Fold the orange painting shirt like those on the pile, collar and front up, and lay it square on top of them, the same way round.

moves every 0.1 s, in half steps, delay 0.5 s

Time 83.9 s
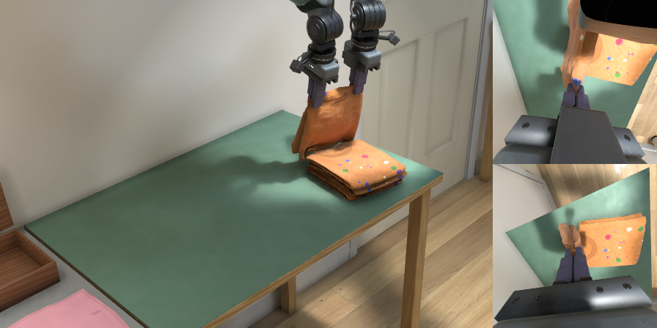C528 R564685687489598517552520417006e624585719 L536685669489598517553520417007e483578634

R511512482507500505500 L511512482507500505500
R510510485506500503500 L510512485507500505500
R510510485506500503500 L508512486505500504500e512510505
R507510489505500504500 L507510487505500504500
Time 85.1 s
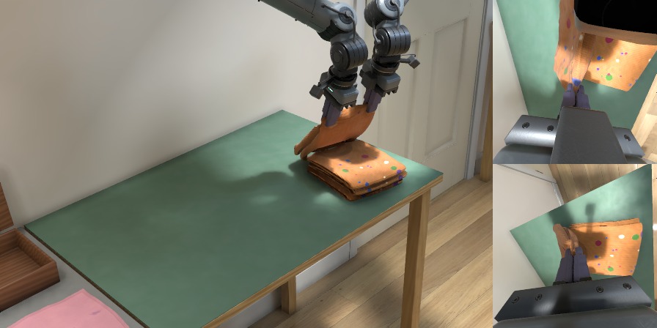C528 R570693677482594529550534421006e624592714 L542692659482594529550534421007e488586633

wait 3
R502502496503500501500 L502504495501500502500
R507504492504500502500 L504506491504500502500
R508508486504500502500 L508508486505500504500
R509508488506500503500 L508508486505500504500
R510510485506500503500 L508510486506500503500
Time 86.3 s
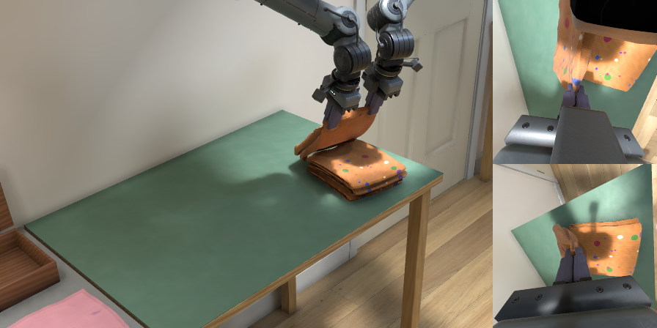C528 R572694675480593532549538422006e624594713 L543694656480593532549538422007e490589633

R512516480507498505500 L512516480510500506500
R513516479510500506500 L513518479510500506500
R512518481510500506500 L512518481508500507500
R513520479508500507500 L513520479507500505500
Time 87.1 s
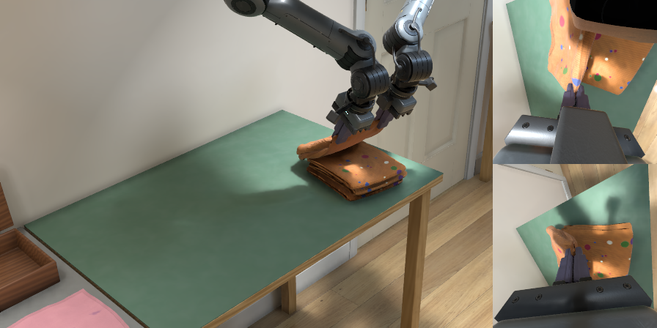C528 R577701666473587542547550427006e619600706 L549701648473586542546550427007e498599631

R511520482507500505500 L509520483507500505500
R510520485506500503500 L509520483507500505500
R511520482505500504500 L511520482506500503500
R510520485504500502500 L508520486504500502500
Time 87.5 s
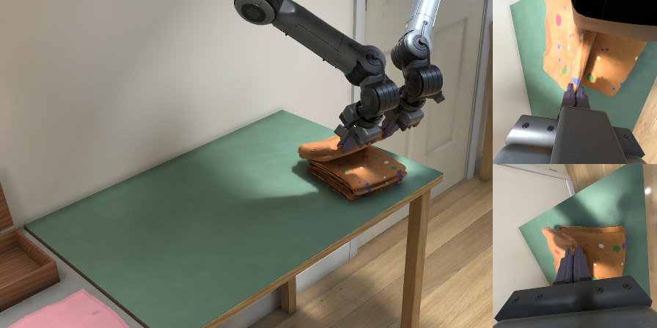C528 R580705662470583548545556431006e615604701 L551705644469582548544557430007e504603631

R507518489504500502500 L507518489504500502500
R507516489504500502500 L507516489504500502500
R507516489504500502500 L507516489
R505514493 L505514493501500502500
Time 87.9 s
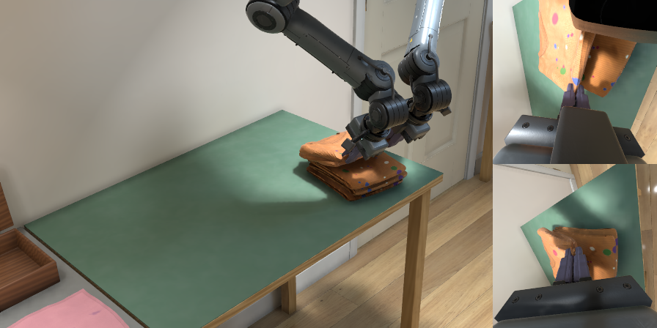C528 R582710658467579551543561433006e612607695 L554710640467579552542561433007e510607630

R503510494503500501500 L502510495504500502500
L502506496
R502502496
L500500500
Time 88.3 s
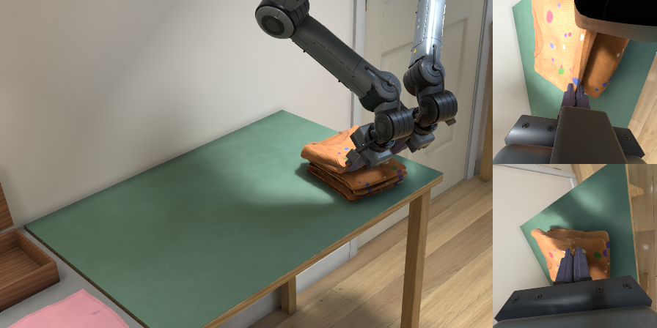C528 R584714656466577554542564435006e610610690 L555714638466577553542563435007e515610629

R500500500
hold
hold
hold
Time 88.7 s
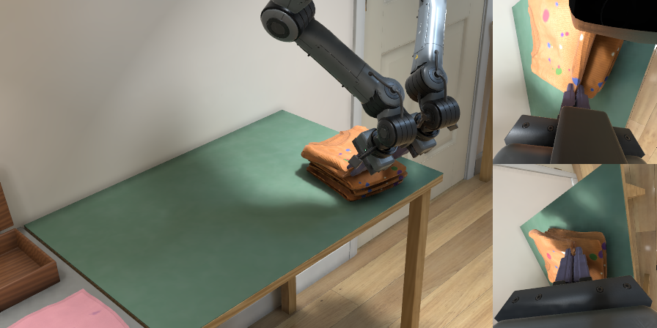C528 R584715655466577554541564436006e610611688 L556715637465576555541565436007e517611628

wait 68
R502500499497500499500 L501500497497500499500
R502502496 L502500495496500498500
R502502495 L502500492
R503500489 L503500489
R504500491 L504502491
R503502494 L502502495
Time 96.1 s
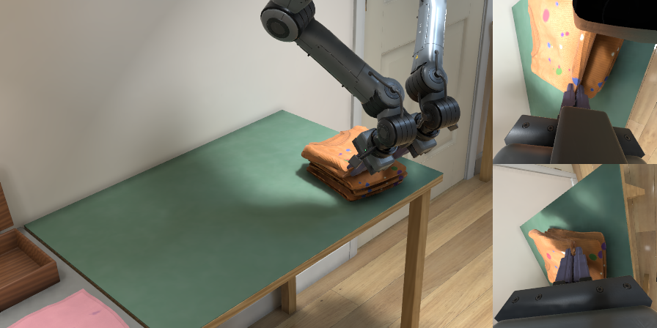C528 R584715655466577554542564435006e610611689 L556715637465577554541564435007e516611628

L501500497
R501500497 L501500497
hold
hold
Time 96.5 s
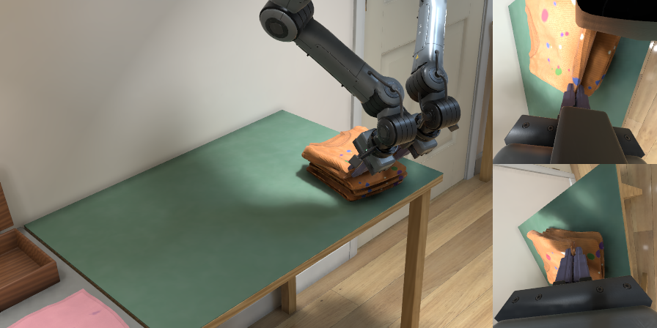C528 R585715653466578553542563435006e610612688 L556715635466578553542563434007e516611628

hold
hold
hold
hold
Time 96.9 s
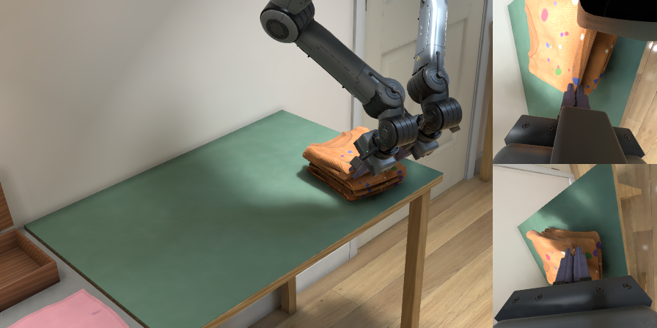C528 R585716652466578553542563435006e610612687 L557716634466578553542563434007e517612628

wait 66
R502500499499502498510 L500500500498500501509
R502500499499502498520 L500500500500500500519e507502501
L502500499e510502501
R501498497501500502519 L503498498500500500520e503502498
R500498496
R502498495498500501500 L500498496
R505496493497500499500 L505496493
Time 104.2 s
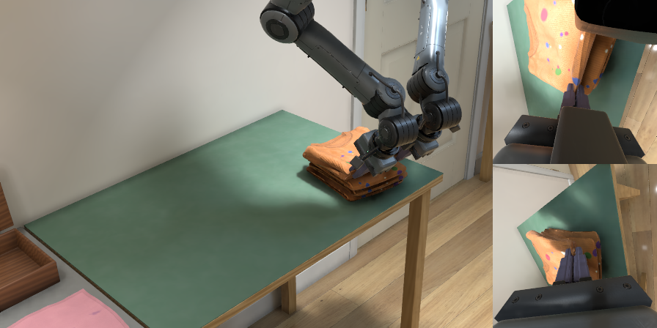C528 R585716652467578553542562434013e611612688 L557716634466578553542563434012e517612628

R507494492496500498500 L507494489497500499500
R508490486496500498500 L510490485496500498500
R509486483496500498500 L509486483495500496500
R512484481495500496500 L511484482494500497500
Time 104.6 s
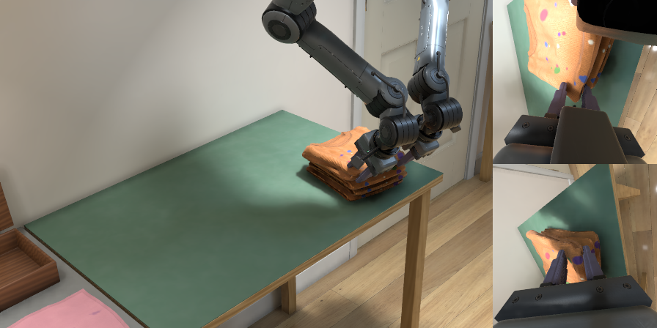C528 R586715652467578553541563434032e611612687 L557715634466578553542562434032e517612628

R512482481493500495504 L511480482493500495504
R511476482490500494500 L512476481492500493500
R510472485489500493510 L509472483489500493510
R515466489485500490500 L503468485484500493500
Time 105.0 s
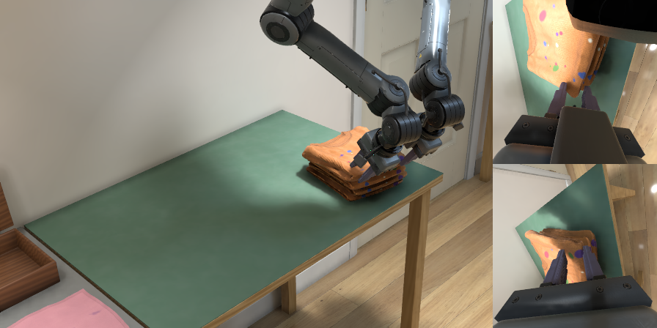C528 R587713649468580551542560432032e612612688 L559713631467579551543561433032e516613626

R519462494482500489518 L497462483482500489511
R519456501480500488500 L493456483480500486500
R517452502479500487506 L491452484478500485506
R515450503479500487500e612508503 L490452487479500487500
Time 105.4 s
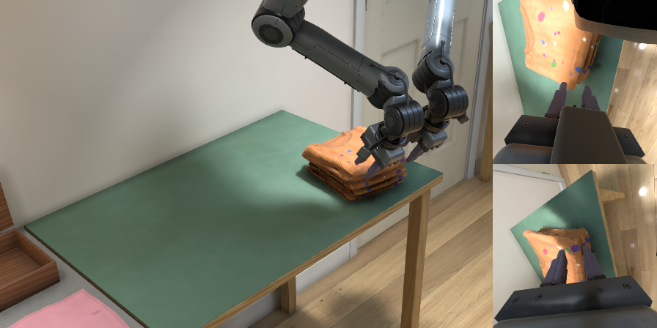C528 R590709645471584546545554429032e617613691 L561709627471584546545554429032e511612624

R516454505481500488504e620516481 L489454488481500488504e462514400
R513462507486500492500e608518464 L488460491486500492500e483520401
R511472507492500493500e582516458 L490470494491500496500e499522409
R505484504e543510471 L495486496e504514442
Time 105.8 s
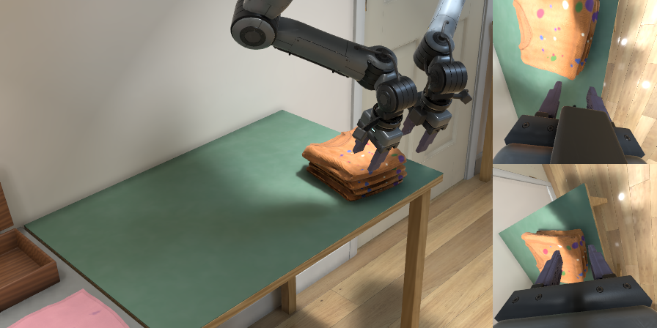C528 R594698645480593531549537421056e636611700 L560698623480593531550537422056e495610613

Re513504490 Le502504483
hold
L500500500500500500500
hold
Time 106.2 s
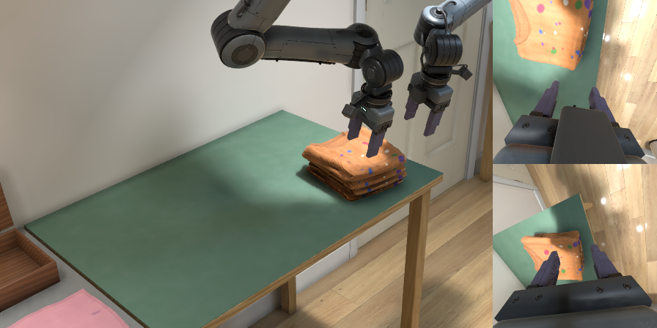C528 R597689646487597520552524418060e659615693 L558689621487597520552524418060e490614592

hold
hold
hold
hold
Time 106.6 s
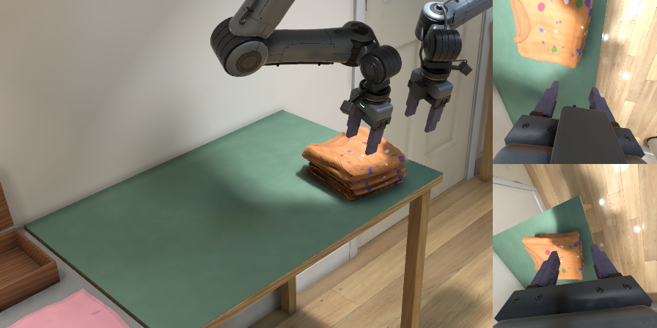C528 R597689646488597520552524418060e661615692 L557689621487597520552524418060e491614589

hold
hold
hold
hold
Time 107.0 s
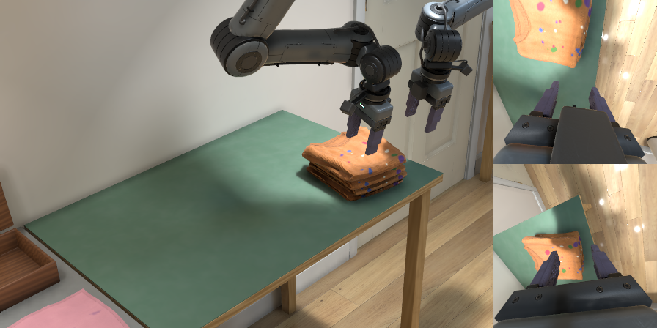C528 R597689646488597520552524418060e661615692 L557689621487597520552524418060e491614589

hold
hold
hold
hold
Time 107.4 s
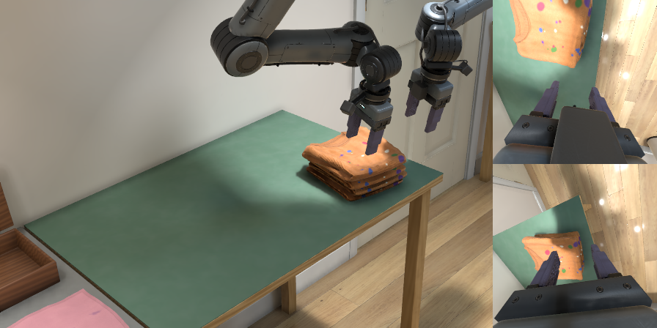C528 R597689646488597520552524418060e661615692 L557689621487597520552524418060e491614589

done
